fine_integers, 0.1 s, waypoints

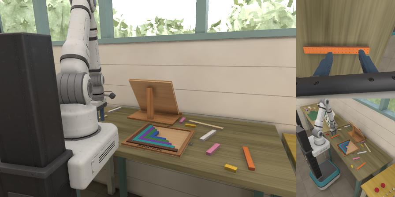R 379 81 74, 0 -1 -100, -100 -3 0, 55. Base. Camera -539 -412 440, 94 23 -24, 23 -97 -2
37946,8078,7375,22470,-21858,39,5550,0,0,0

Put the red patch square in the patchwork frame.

36729,15884,8223,23059,-21334,14,5550,15,0,1
